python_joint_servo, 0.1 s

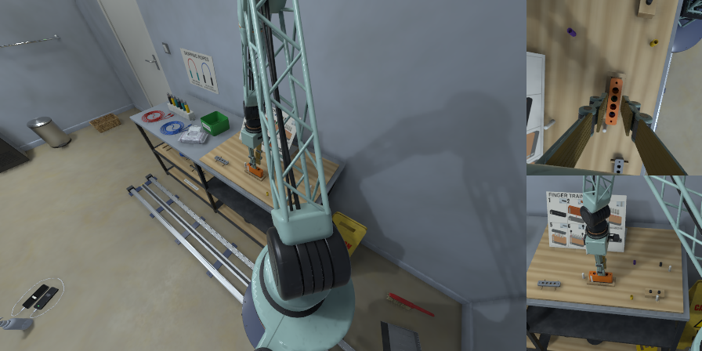R joints 41 43 123 0 14 -41, 510 -417 123, 0 0 -100, 0 100 0, 30. Torso joints 233. Base. Camera 27 148 860, 40 -52 -75, -80 -60 0
arm.servo_j([0.714, 0.750, 2.142, -0.002, 0.249, -0.708])
arm.gripper.move(0.030)
torso.move(0.233)
base.move(0.000, 0.000, 0.000)

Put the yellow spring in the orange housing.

arm.servo_j([0.716, 0.749, 2.144, 0.000, 0.248, -0.712])
base.move(-0.004, 0.000, 0.000)
